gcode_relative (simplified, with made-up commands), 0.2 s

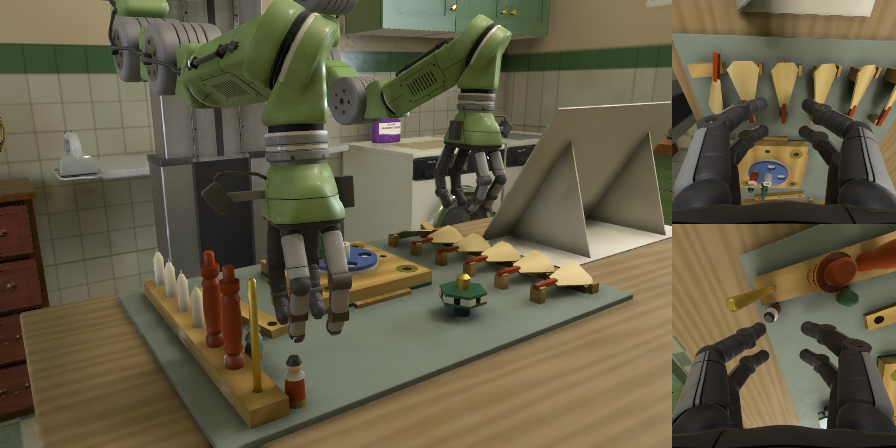R 682 -199 88, 12 -3 -99, -96 24 -12, 38, tips 18 -27 147, 18 27 147, -18 27 147, -18 -27 146. L 478 227 111, 0 -7 -100, 100 0 0, 38, tips 18 27 147, 18 -27 147, -18 -27 147, -18 27 147. Base. Camera 1112 -437 309, -82 52 -25, 54 84 -1

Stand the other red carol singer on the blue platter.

T1 G91 G1 X12.1 Y-7.7 Z-6.9 A-0.3 B-0.1 C7.8 S38.4
T2 G91 G1 X0.0 Y-0.4 Z0.1 A0.0 B0.0 C0.0 S38.0
